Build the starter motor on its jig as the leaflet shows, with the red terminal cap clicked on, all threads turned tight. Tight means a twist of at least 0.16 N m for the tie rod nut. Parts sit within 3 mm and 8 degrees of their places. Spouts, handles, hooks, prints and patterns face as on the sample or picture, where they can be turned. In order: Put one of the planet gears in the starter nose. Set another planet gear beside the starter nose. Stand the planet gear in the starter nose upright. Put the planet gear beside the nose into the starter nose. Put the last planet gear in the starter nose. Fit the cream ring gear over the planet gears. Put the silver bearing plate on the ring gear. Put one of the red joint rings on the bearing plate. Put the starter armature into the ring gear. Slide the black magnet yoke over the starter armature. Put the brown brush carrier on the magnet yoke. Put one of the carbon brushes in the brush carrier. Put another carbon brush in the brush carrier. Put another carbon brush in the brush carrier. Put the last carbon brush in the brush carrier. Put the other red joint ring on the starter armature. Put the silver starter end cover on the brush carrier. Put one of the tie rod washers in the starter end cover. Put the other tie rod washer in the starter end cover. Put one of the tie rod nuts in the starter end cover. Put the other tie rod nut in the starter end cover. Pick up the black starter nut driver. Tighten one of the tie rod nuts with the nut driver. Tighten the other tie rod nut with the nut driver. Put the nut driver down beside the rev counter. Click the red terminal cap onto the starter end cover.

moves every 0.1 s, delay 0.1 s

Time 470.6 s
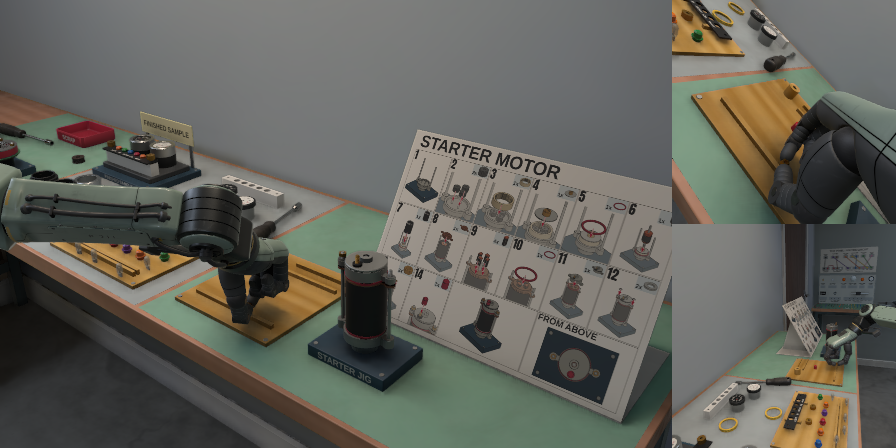C525 R467645470503600509529490595000t522542629i525567631m508553583r487549574e377577437

hold
hold
R503492499500501500500
R507483497500502500500
R513474493500503500500
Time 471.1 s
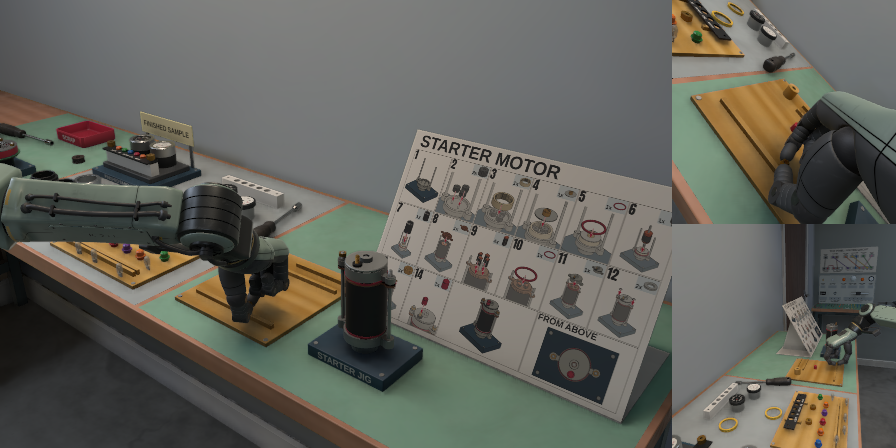C525 R468642470503600509530490595000t522542629i525567631m508553583r487549574e377577437

R519467489500505500500
R524462487500507500500
R526461486500507500500
R528463485500507500500
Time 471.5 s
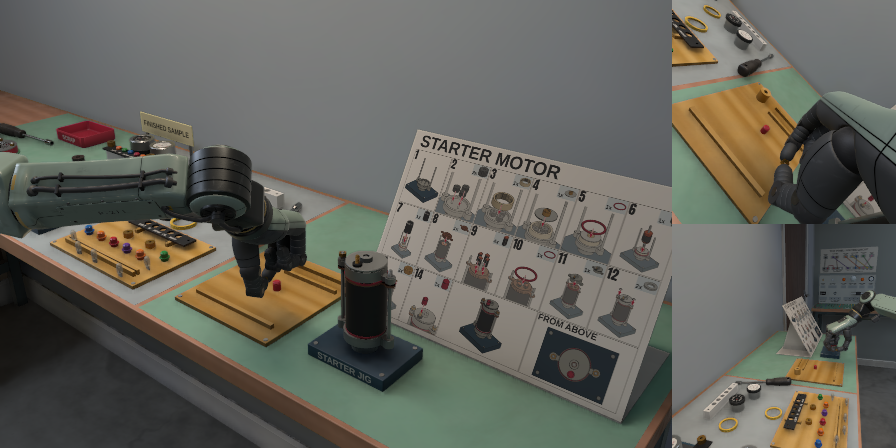C525 R475630466504600509536490593000t522542629i525567631m508553583r487549574e381575436

R530465483500508500500
R532467482500509500500
R533470481500509500500
R535474478500510500500
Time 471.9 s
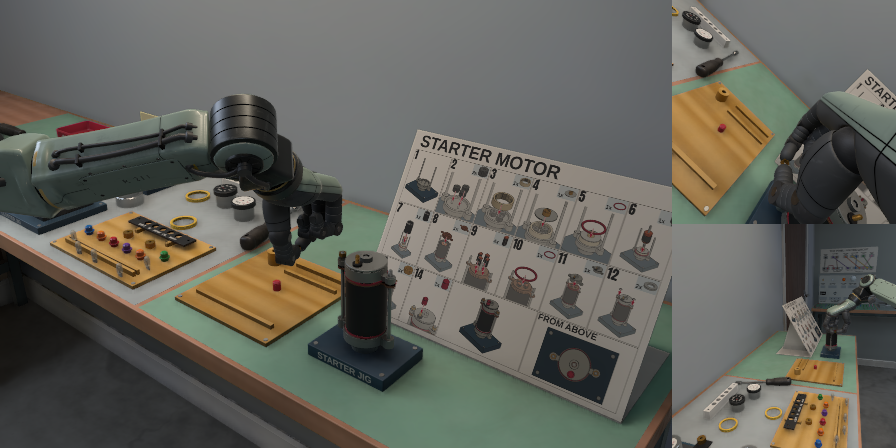C525 R488614459505600509547490588000t522542629i525567631m508553583r487549574e391571433

R537479477500510500500
R539486476499511500500
R539494475499511499500
R535507477500510499500
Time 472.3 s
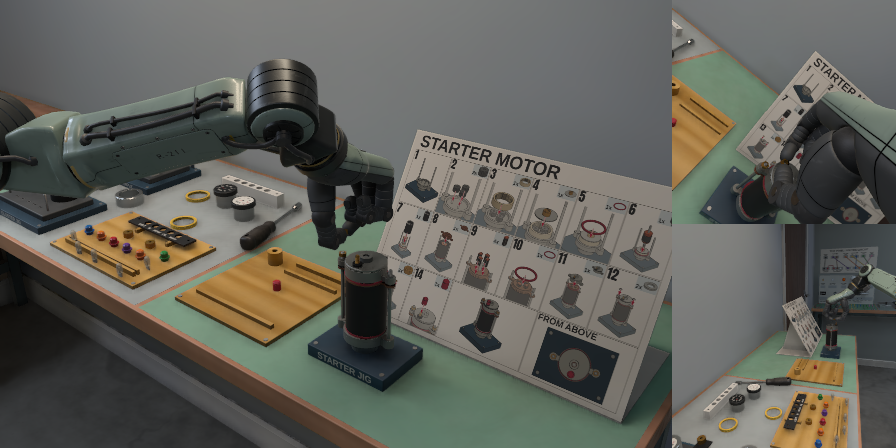C525 R507605447505600508562491578000t522542629i525567631m508553583r487549574e406562428

R528517482500508499500
R515520490499505499500
R504518497t501503499i501497498m500500499r500500499
R499511501
